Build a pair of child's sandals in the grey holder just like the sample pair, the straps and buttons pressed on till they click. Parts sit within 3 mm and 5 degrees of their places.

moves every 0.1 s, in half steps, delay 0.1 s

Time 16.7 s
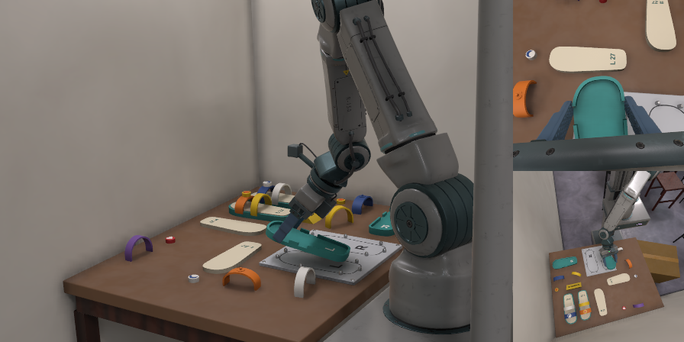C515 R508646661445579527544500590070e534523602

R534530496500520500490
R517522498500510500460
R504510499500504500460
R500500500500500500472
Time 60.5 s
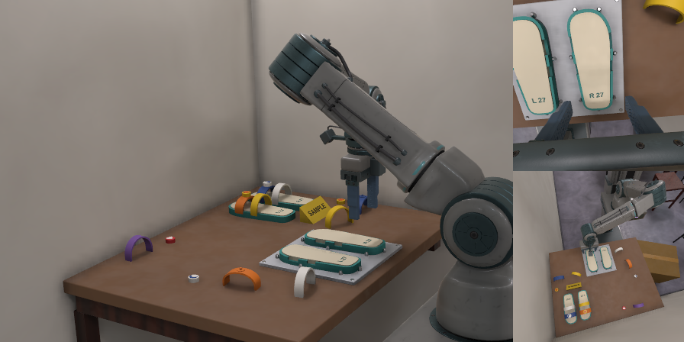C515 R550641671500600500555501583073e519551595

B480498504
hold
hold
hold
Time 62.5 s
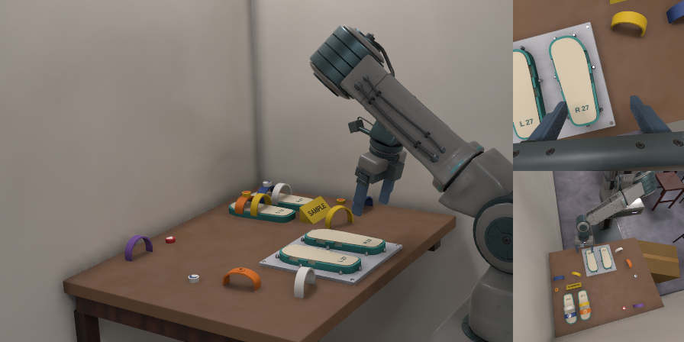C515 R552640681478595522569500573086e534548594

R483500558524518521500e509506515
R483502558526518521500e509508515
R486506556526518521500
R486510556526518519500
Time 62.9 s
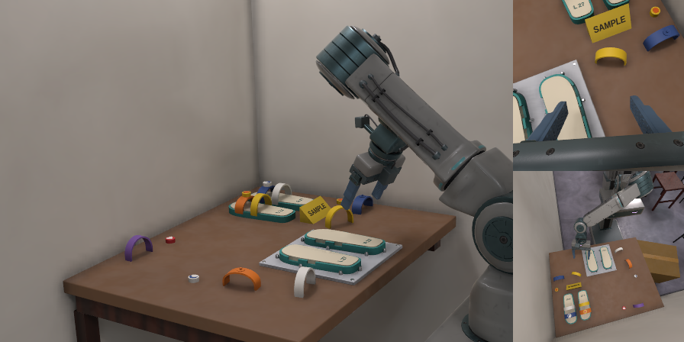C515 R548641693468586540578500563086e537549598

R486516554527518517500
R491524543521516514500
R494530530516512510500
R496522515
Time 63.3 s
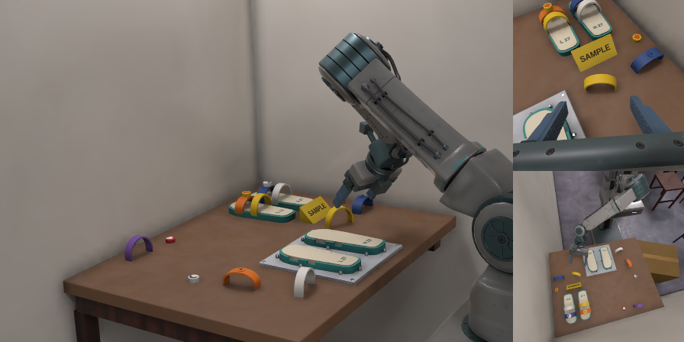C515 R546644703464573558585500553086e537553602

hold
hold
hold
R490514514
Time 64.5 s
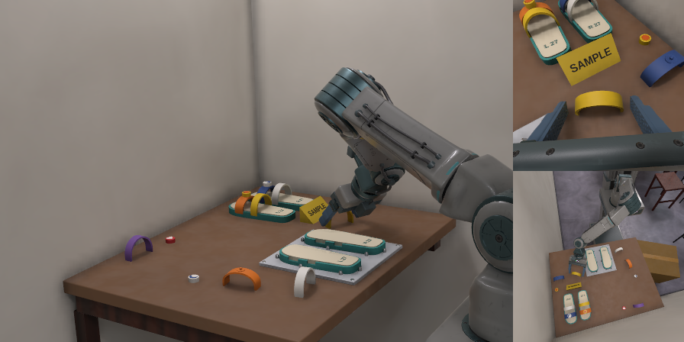C515 R539658715463570561586500551086e536569610

hold
R500500500
hold
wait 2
R500500500500500500460
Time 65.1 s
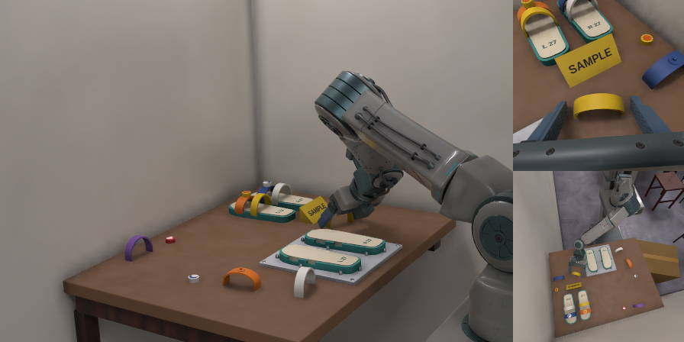C515 R538659716463570562586500551086e536570611

R500500500500500500460
R500500500500500500460
R500500500500500500490
R500500500500500500490
R500500500500500500490
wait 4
R498474493500498500500
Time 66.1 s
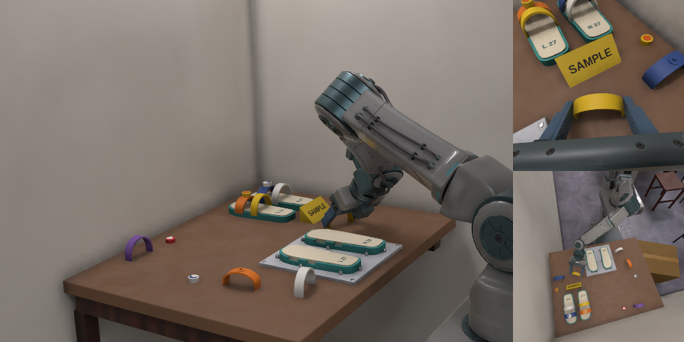C515 R538659716463570562586500551066e536570611

R494450482500496500500
R488438451500490500500e492442461
R479446422500484500500e485436447
R472458400500480500500e482434440
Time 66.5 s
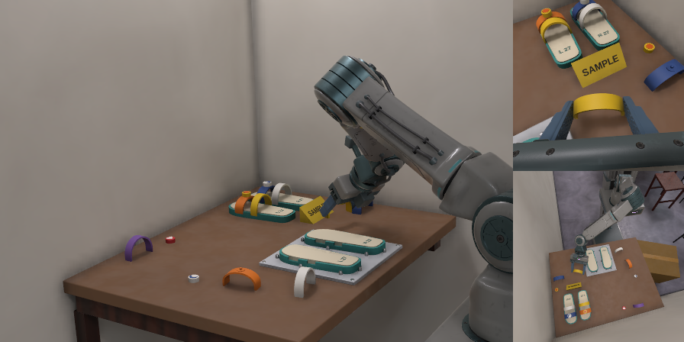C515 R537650710460570560583500556066e536563607

R470470391498478500500e487438439
R471482387498476500500e488446441
R469488387500476500500e492452444
R467492386500476500500e494456445
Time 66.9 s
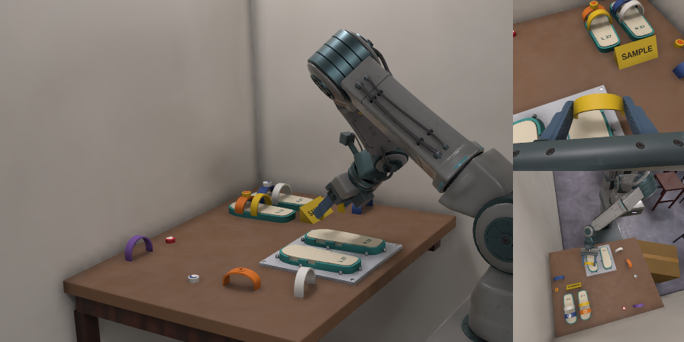C515 R531644688452570553574500568066e532550594

R468498384498476500500e495460447
R470504385498476500500e495466449
R472510392500476500500e493476457
R478524416500482500500
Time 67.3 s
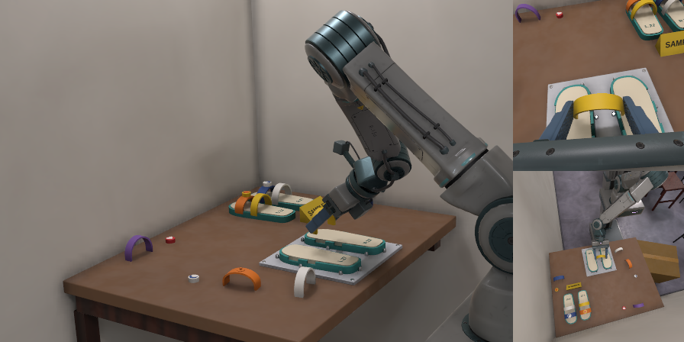C515 R524644664444570544562500579066e531542583

R487534447500488500500
R494528476
hold
hold
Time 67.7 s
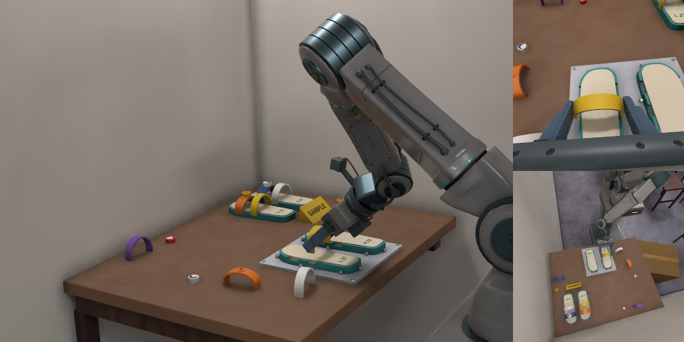C515 R522649655441570540556499583066e529542580

hold
R500512500
R500524500
R500524500
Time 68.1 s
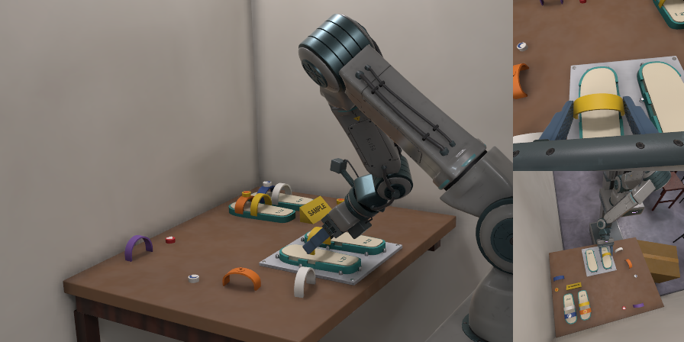C515 R522651654440570540556499583066e528543581

R500514500
R500510500
R500512500
R500512500
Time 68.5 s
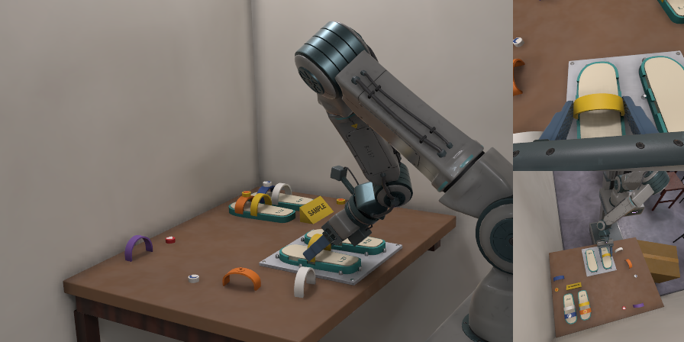C515 R522654655441570540556499583066e527546582

R500510500
hold
R500506500498498500500
hold
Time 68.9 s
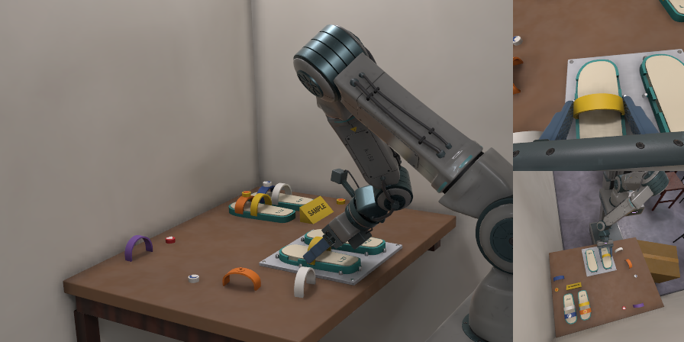C515 R522655655440569540556499583066e526547583

hold
R500512500499500498500
R500518500497500495500
R502526500
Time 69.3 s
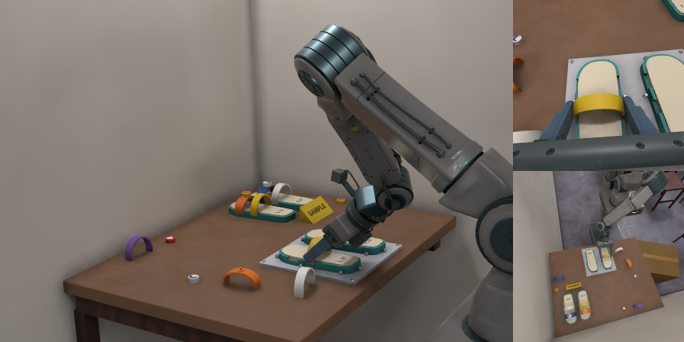C515 R522655655440569540555500584066e527547584

R502532499496500493500
R500532498
hold
hold
R500518498497500495500e490510498
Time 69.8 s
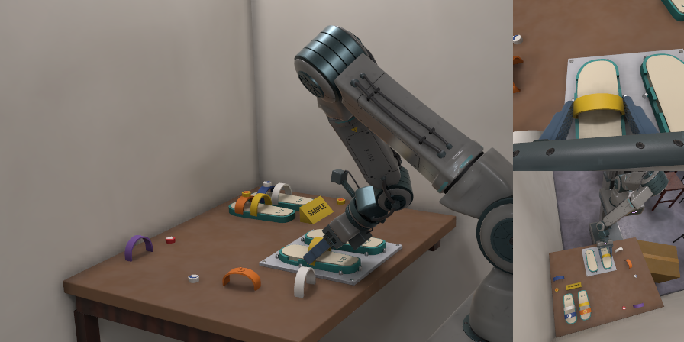C515 R522655655440569540555500584066e526548584

R500504500499500498500e495502495
R500498500
R500494500
R500494500500502500500
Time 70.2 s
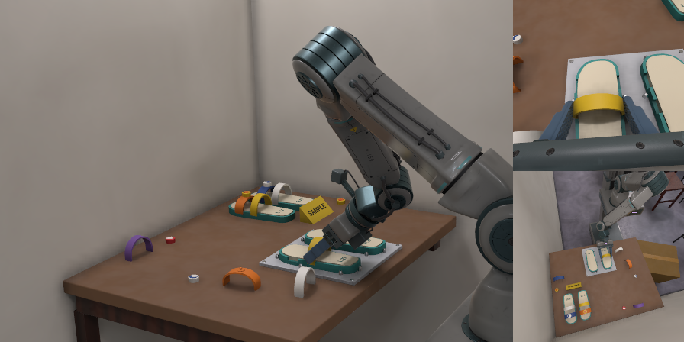C515 R522655655440570540555500584066e526547583

hold
hold
hold
R500504500
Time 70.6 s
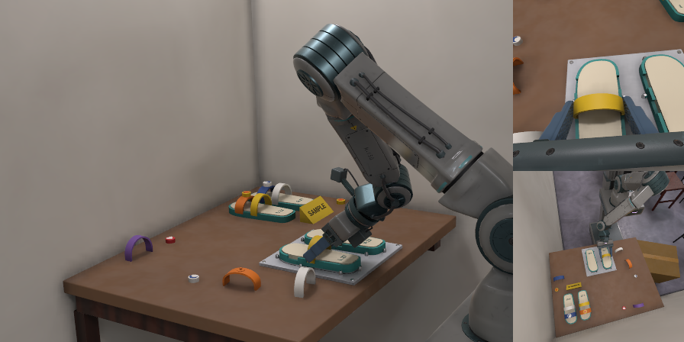C515 R522654655440570540556500583066e526547583

hold
R500504500500500500512
hold
hold
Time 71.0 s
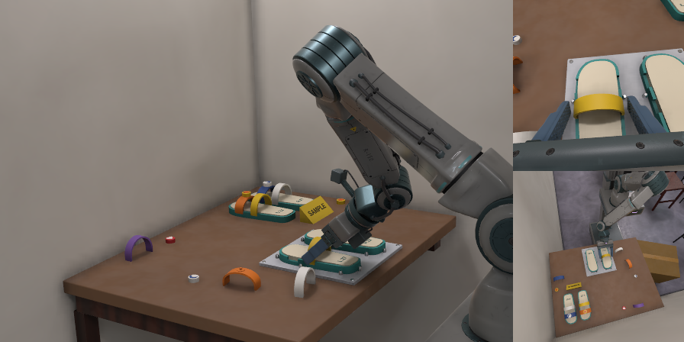C515 R522655655440570540555500583078e526547583

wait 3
R500476500
R501450496498498500500
R500430477497496497500
R499432454495494495508e535432437
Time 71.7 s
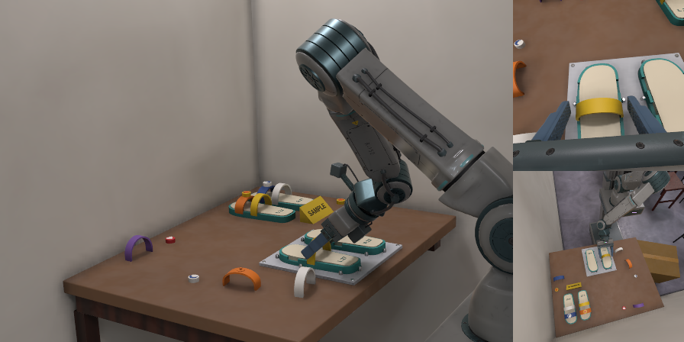C515 R522650655440570540555500583078e528543581

R497456423494488490500e529440429
R497486400493484486500e522452431
R497508390491484485500e516462438
R499518392491484485500
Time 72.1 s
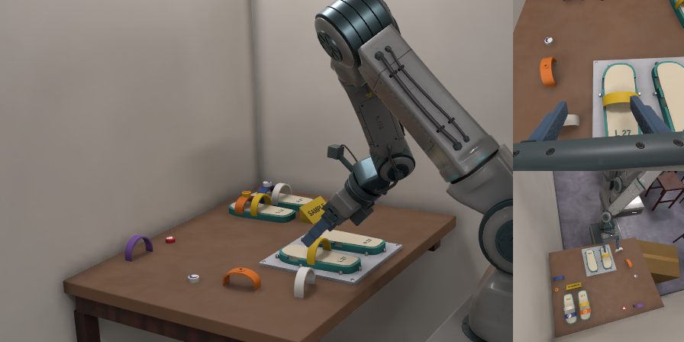C515 R522641640442575532549500587086e535531568

R499526415493486488500
R498532444496490491500
R499524473497496495500
hold
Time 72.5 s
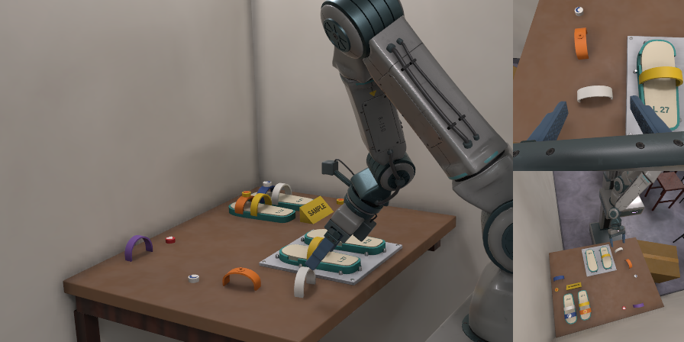C515 R521646623446581524541500591086e535527560

hold
hold
R490514506
R481530510
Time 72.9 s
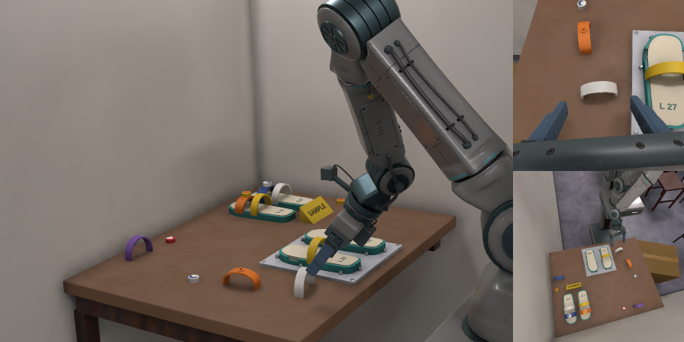C515 R522647622447582523540500592086e535528560

R472540513
R472540511
R477536511
R481532510
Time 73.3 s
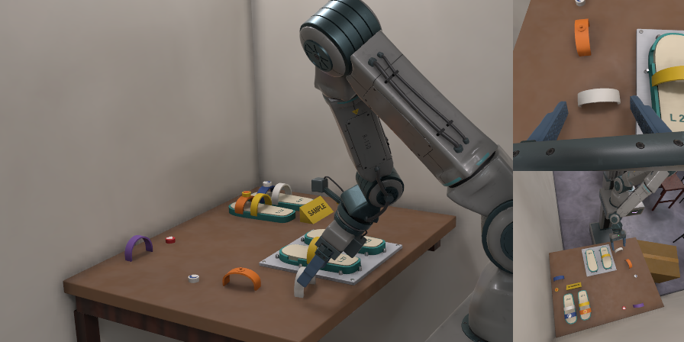C515 R517654624447582523540500592086e527535563

R485522509
R491514504
R496508501
R498502501
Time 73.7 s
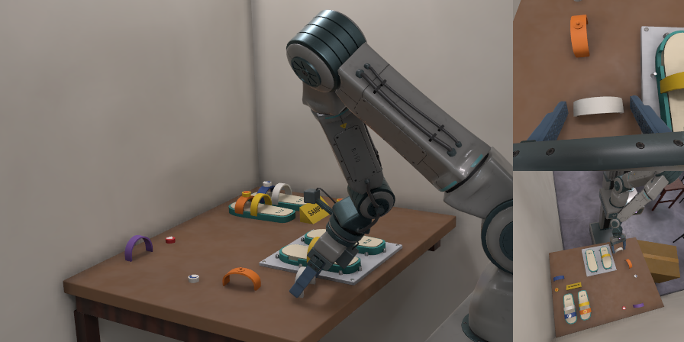C515 R514659625447582523540500592086e523540565

hold
hold
R500500500500498500460
R500500500500498500460e495506497
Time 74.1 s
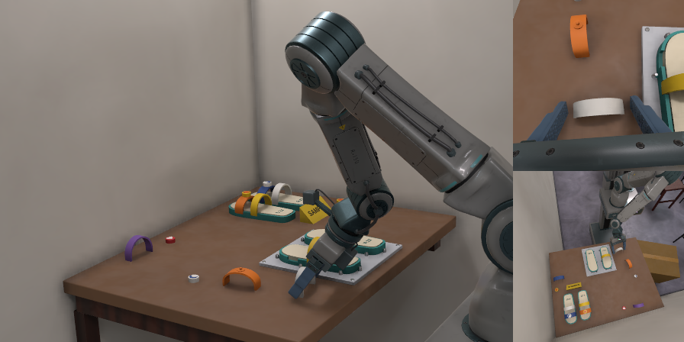C515 R513659625447582523540500592086e523540565

R500500500500500500460e495506497
R500500498500500500490
R500500498500500500490
R502500500500500500490
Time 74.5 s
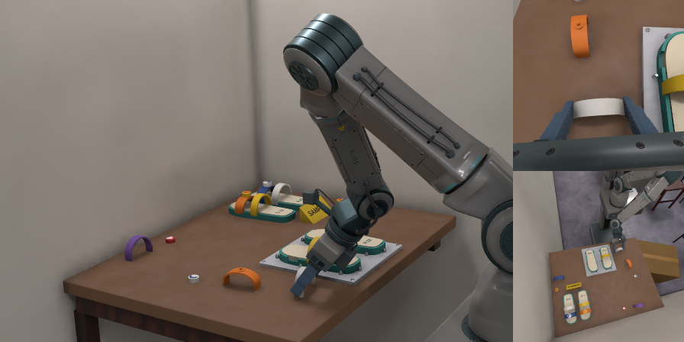C515 R513659625447581523540500592066e522541565

R500500500
hold
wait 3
R501478502
R504454509
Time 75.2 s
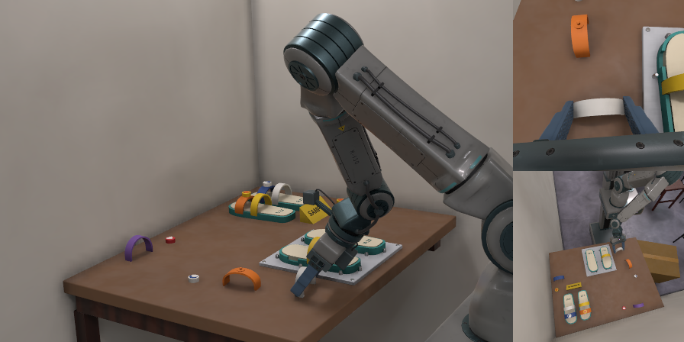C515 R513659625447582523540500592066e522541565

R512432526502502500500
R521426547502506500500
R530434568500508500500e545466511
R539448582500508500500e528488528
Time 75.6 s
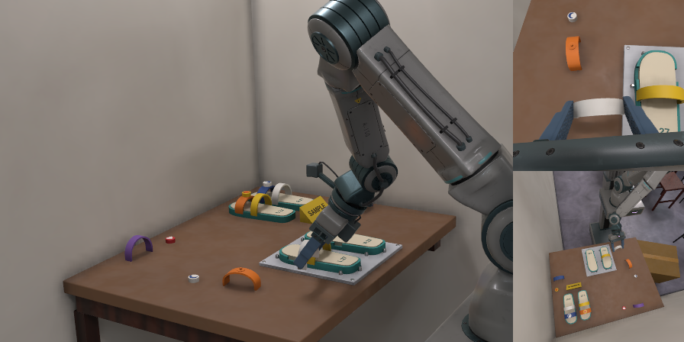C515 R516646632447581525542500591066e531531563

R543464592500508500500e514506543
R544476594500508500500e507516553
R545484596500508500500e503524561
R545490596500508500500e502530563
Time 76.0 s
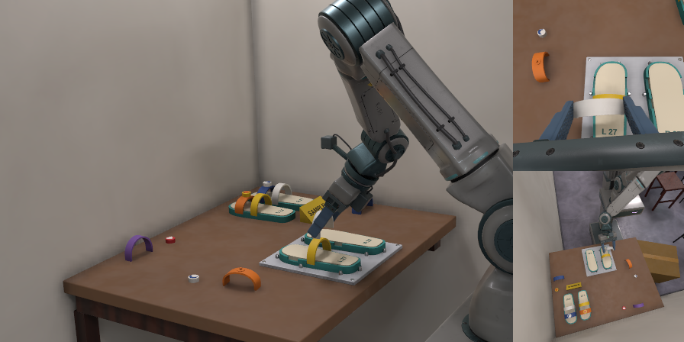C515 R525639651449581527547500588066e535531571

R545498596500510500500e501536566
R543506596500510500500e503542569
R540528587502508500500e502550573
R533550573502506500500
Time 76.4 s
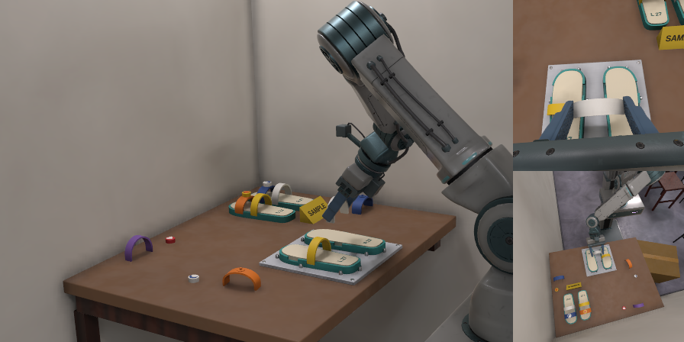C515 R534639670451582530552500585066e536539585

R522560545
R510554519500502500500
R501534502
hold
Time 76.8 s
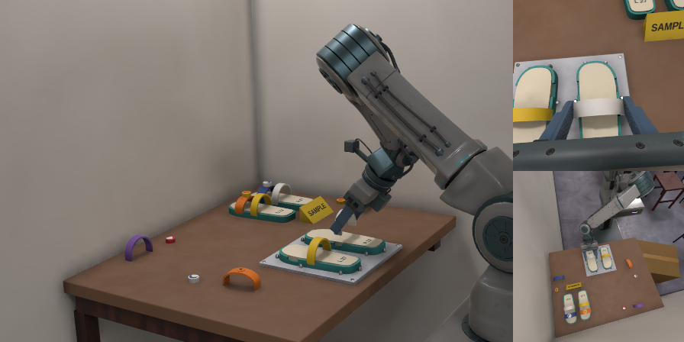C515 R538650678451581531554500584066e536549597

hold
R500498500
R500500500
R500506500
R500512498
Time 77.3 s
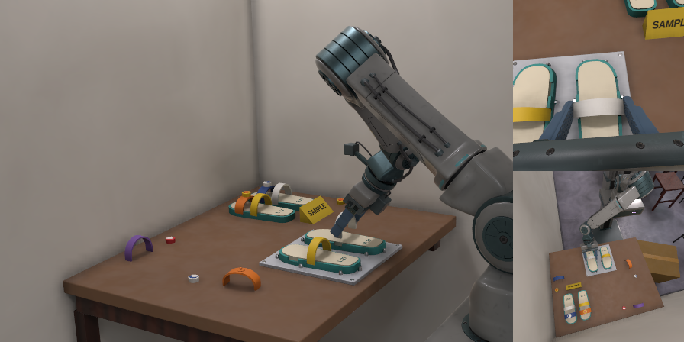C515 R538651678451581531554500584066e536549597

R500512498
R500510500
R500510500
R500512500
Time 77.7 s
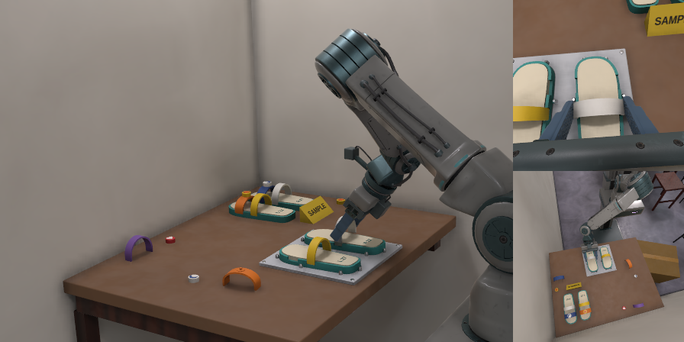C515 R538653678451581531554500584066e536551598

R500512500
R500510500
R500506500
hold
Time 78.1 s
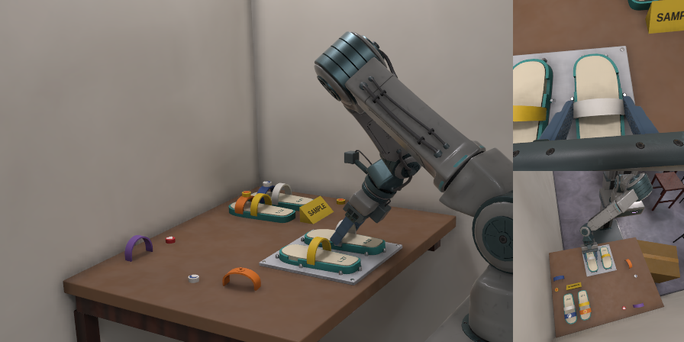C515 R538655678451581532554500584066e535552599

hold
R500510500499500498500
R500518500e489514501
R500524498497500495500
R500530498
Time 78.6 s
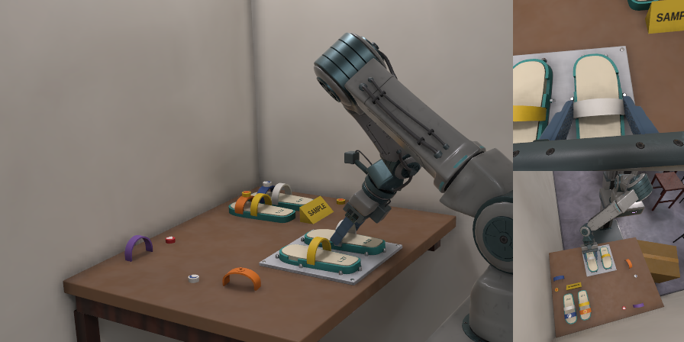C515 R538655678451581532554500584066e535552599

R500532498
hold
hold
R500516500499500498500
R500502500500500500500
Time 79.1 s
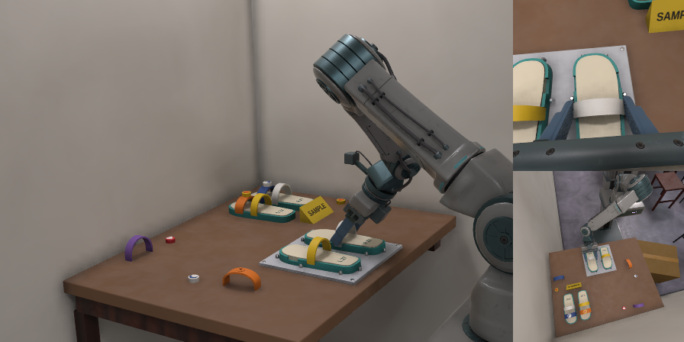C515 R538656678451581532554500584066e535553599

R500496500
R500492500
hold
hold
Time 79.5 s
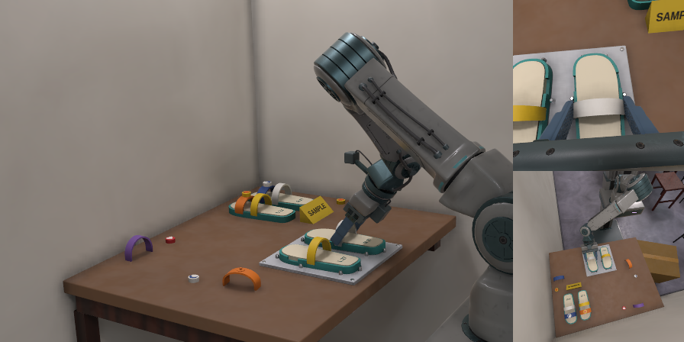C515 R538655678451581532554500584066e535552599

R500498500
hold
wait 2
R500504500
R500506500
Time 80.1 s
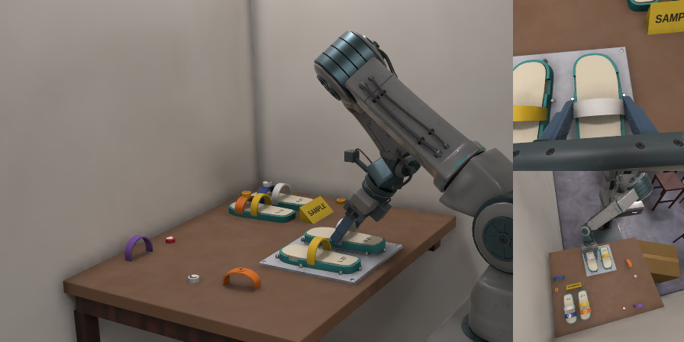C515 R538654678451581532554500584066e535552598

R500506500
R500504500500500500512
hold
hold
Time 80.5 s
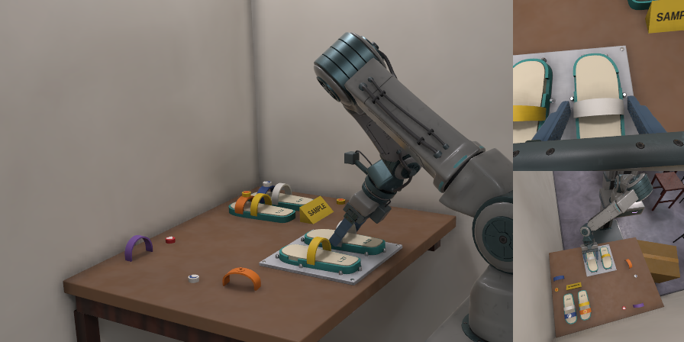C515 R538656678451581532554500584078e535552599

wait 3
R500474500
R499448498500502500500e503470474
R490428489500508500500e497454454
R474430479500516500500e492448436
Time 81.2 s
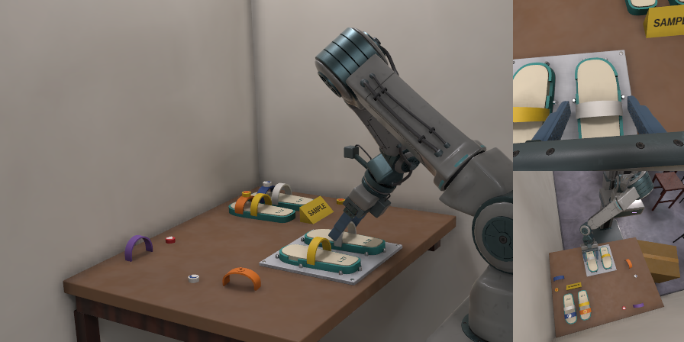C515 R538651678451581532555500584078e536549597

R459448469501526502500e483450423
R447474457501534502500e474462415
R443492450501540502500e469472413
R443496450502540500512
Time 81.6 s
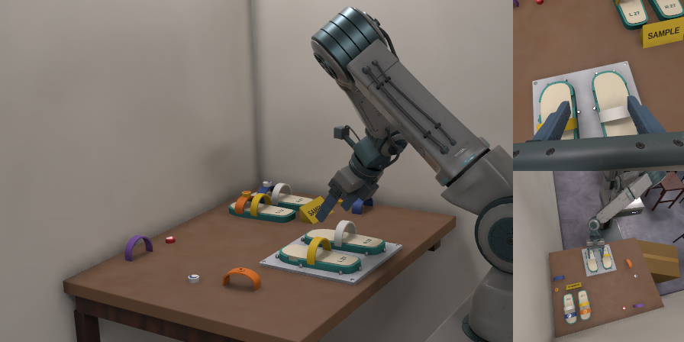C515 R530640672456580540568500573078e533540582

R445498451504540501500
R443500450503540503500
R443502448503540503500
R445500449502540500500e485492428
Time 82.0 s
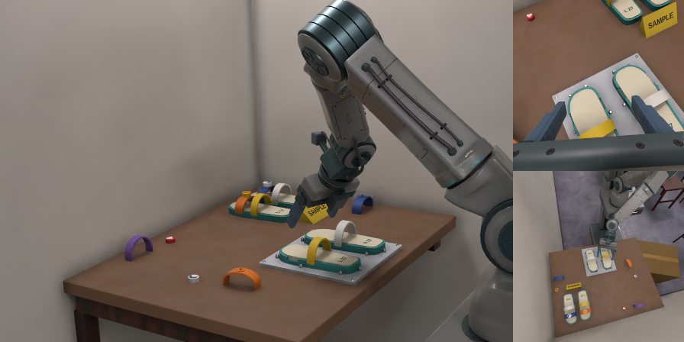C515 R518640662469579553586500551090e527536565

R445502449502540500500e498486444
R443502448502540500500e522474473
R445504451504540501500e538468504
R444500453506540501500e533476517
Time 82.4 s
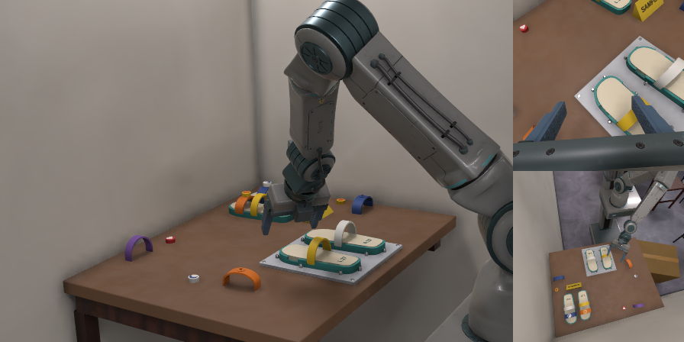C515 R507640651485578560597500524090e527533554

R447502449504540501500e510494509
R448506445502540499500e486510497
R446510445502540499500e470524490
R446512445502540499500e462530486
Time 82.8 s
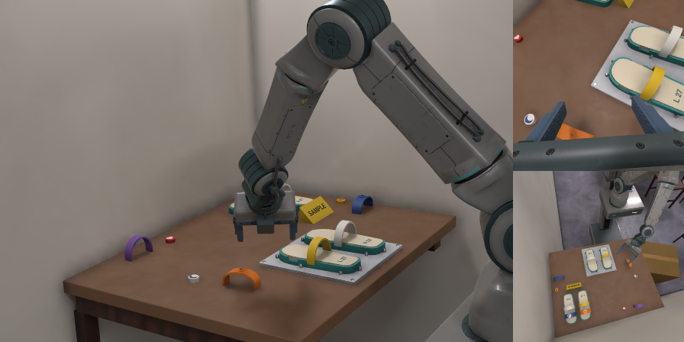C515 R496641640502576565600500496090e530531555

R448516445502540500500e456538487
R449520448502538500500e454546488
R458528456502532499500
R469532467500522498500
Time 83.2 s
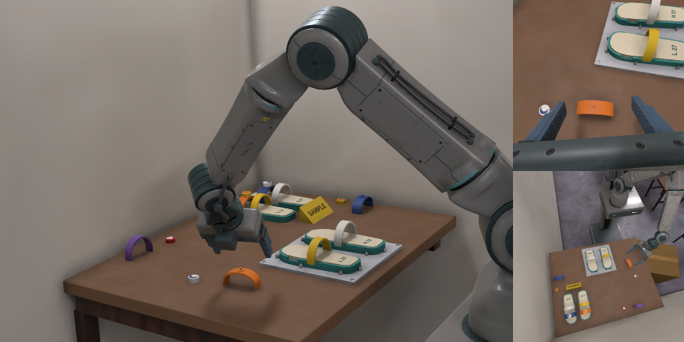C515 R485644629521575563595500468090e521538552

R484522483500512500500
hold
R500502500
hold
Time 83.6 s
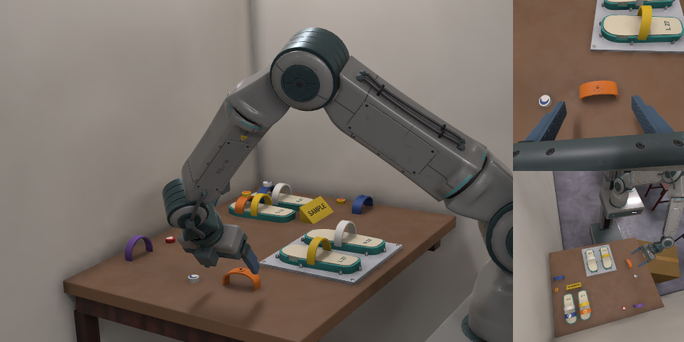C515 R481648625528575560591500458090e516544552

R501502502
R505512512
R511524523500498498500
R512534532
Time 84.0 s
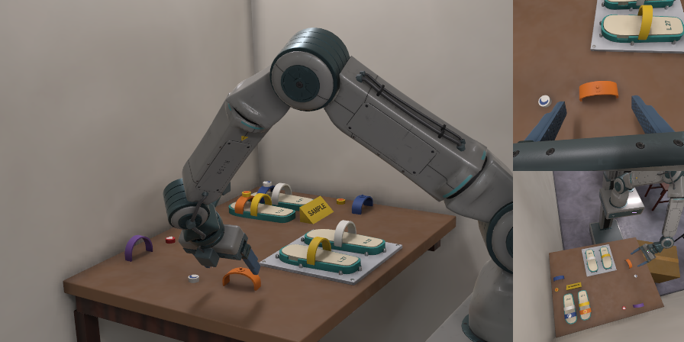C515 R481649625528575561591500458090e516544552

R514538533
R513534528502498500500
R511528523
R508520517
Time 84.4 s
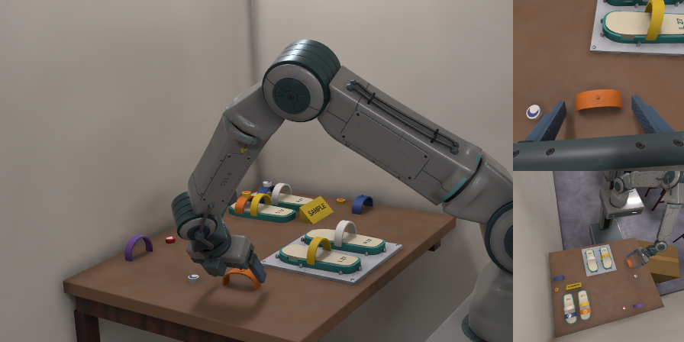C515 R484656632528574561591499460090e513549555

R505514514
R502508507
hold
hold
